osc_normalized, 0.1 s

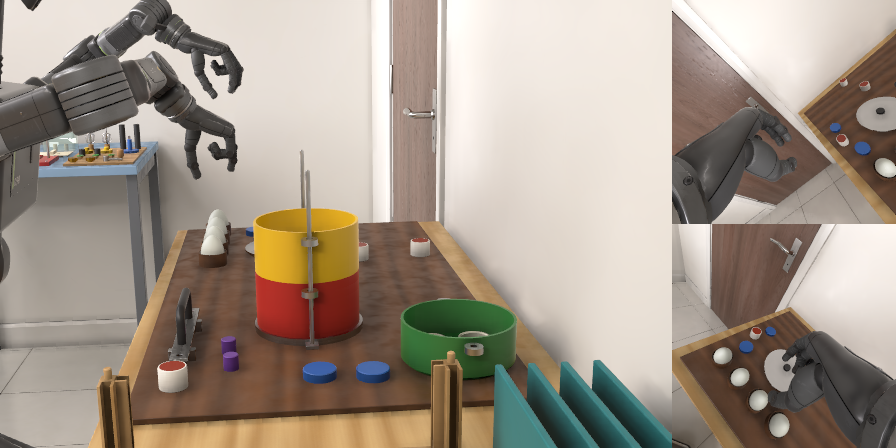R 457 2 174, 2 19 -98, 91 39 10, 35, tips 15 12 125, 15 80 125, 6 43 74, -10 41 66, -21 39 60. L 467 264 300, 25 -5 -97, -95 16 -26, 25, tips 15 -27 125, 23 -66 125, 7 -67 125, -10 -40 66, -22 -39 59. Base. Camera 556 -1627 456, 8 97 -24, 100 -8 -2

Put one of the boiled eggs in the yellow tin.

[-0.006, 0.126, -0.063, 0.019, 0.024, 0.027, 0.27, 0.000, 0.000, 0.000, 0.000, 0.000, 0.000, 0.000, 0.000, 0.000, 0.000, 0.000, 0.000, 0.000, 0.000, 0.000, 0.000, 0.000, 0.000, 0.000, 0.000, 0.000, 0.48, 0.000, 0.000, 0.000, 0.000, 0.000, 0.000, 0.000, 0.000, 0.000, 0.000, 0.000, 0.000, 0.000, 0.000, 0.000, 0.000, 0.000, 0.000]
